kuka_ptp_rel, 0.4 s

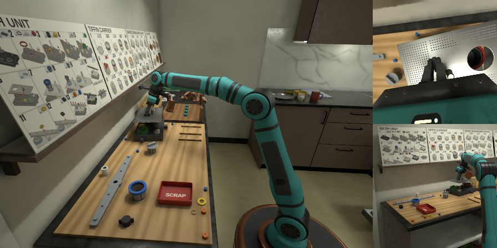R joints 32 20 70 14 71 140, 828 -418 159, 39 4 -92, 9 -100 0, 8. Camera 574 646 579, 1 -91 -42, -100 -2 2

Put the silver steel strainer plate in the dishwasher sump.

PTP_REL {A1 -0.04, A2 -0.03, A3 3.21, A4 0.31, A5 -3.08, A6 -0.82}
GRIP(0.0)
